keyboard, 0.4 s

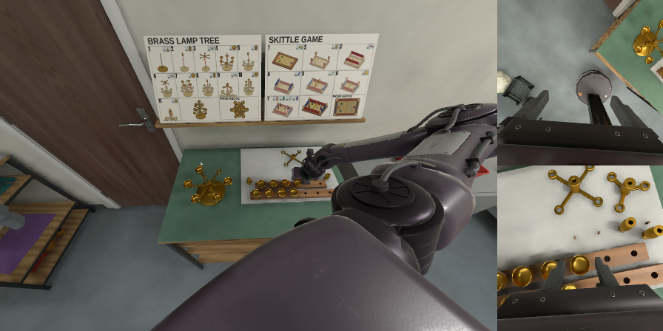R 253 671 478, 3 91 41, 100 0 -8, 52. L -408 249 60, 0 100 0, 78 0 62, 110. Base. Head -39 50. Camera 752, 0 77 64, 100 0 0

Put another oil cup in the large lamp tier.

R> a2
